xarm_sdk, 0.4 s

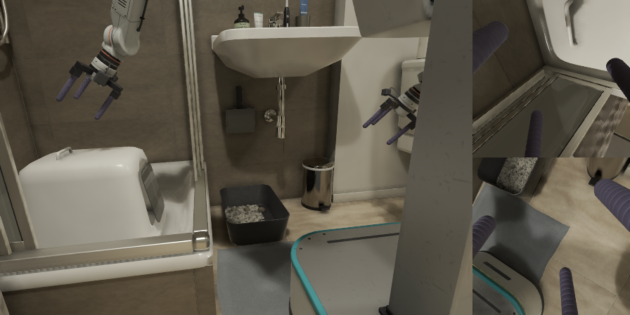R 503 -216 504, 45 46 -77, 87 -40 28, 116. L 485 836 657, 0 66 -75, 0 -75 -66, 116. Camera -435 452 712, 95 -12 -28, -13 -99 -4
right.set_servo_cartesian([503.2, -216.2, 503.8, 160.0, -35.5, 77.2])
right.set_gripper_position(850)
left.set_servo_cartesian([484.8, 836.2, 657.4, -138.8, 0.2, 0.0])
left.set_gripper_position(850)

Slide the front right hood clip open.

finish()
